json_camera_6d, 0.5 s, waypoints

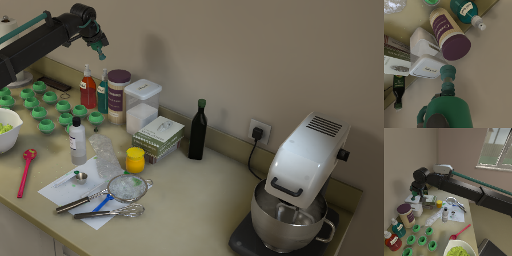R -320 -251 1542, 16 58 80, -42 -70 58, 40. Camera 948, 9 -84 -54
{"arm": {"position": [-0.320, -0.251, 1.542], "rotation": [-0.896, 0.425, -0.129, -0.415, -0.698, 0.583], "gripper": 0.040}}

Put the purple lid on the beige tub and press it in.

{"done": true}
